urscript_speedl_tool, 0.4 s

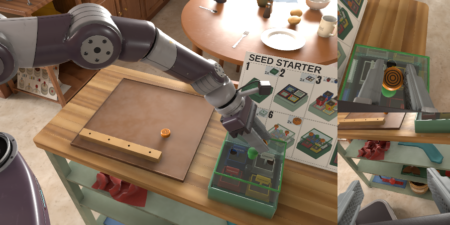R -22 585 66, -1 50 86, 100 4 -1, 94. L 211 571 461, 64 73 -26, -37 -1 -93, 31. Base. Camera 1609, -3 71 71, 100 4 0

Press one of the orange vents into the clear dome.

speedl(in_tool([0.000, 0.000, 0.000, 0.00, 0.00, 0.00]), a=5) # right
rq_move(0) # right
speedl(in_tool([0.007, 0.001, 0.065, 0.00, 0.00, 0.00]), a=5) # left
rq_move(203) # left
set_base([0.000, 0.000, 0.000])
